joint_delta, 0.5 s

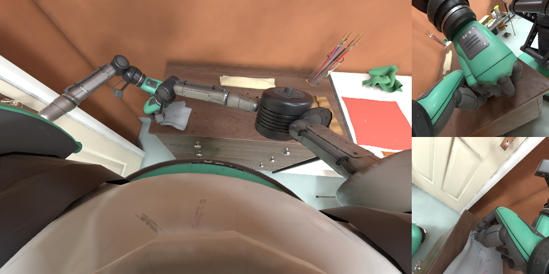R joints 60 -13 -94 57 75 -45 -24, 348 264 174, 1 -6 -100, -3 100 -6, 0, tips 14 37 125, 21 52 126, 3 52 126, -13 47 121, -28 49 109. L joints 28 51 -38 79 98 -72 -85, 430 265 175, -1 -6 -100, -3 100 -6, 0, tips 16 -38 125, 21 -52 126, 4 -53 125, -13 -47 122, -28 -49 109. Torso joints 355. Base. Head 9 66. Camera 71 9 720, 38 6 -92, 15 -99 0

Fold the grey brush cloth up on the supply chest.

R496497503494503507493500t502508497i499499499m501500499r500505501l499504501 L499502500500496502497500t500494498i499503498m500498500r500496500l499496500 B500500500 E499500
